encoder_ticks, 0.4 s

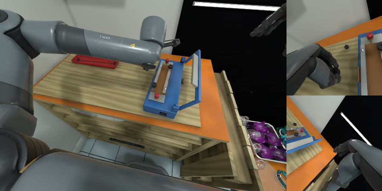R joints 46 92 -9 118 95 -85 28, 522 -303 320, 0 0 -100, 97 26 0, 96, tips 17 -13 122, 29 106 123, 6 107 125, -18 107 121. L joints 92 59 -82 123 64 -93 113, 555 87 144, 0 -1 -100, -87 -49 0, 16, tips 17 -30 123, 25 -62 124, 6 -63 124, -13 -41 57. Torso joints 595. Base. Camera 123 15 482, 59 12 -80, 19 -98 0
2576,3092,1941,3386,3132,1084,2365,96,17,-13,122,29,106,123,6,107,125,-18,107,121,3091,2724,1113,3450,2777,985,3331,16,17,-30,123,25,-62,124,6,-63,124,-13,-41,57,595,0,0,2048

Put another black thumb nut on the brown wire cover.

2582,3090,1940,3384,3132,1081,2365,96,17,-13,122,29,106,124,6,107,125,-18,107,121,3291,2483,1047,3338,3098,832,3780,2,18,-41,120,24,-57,122,6,-57,122,-13,-42,56,594,0,0,2048
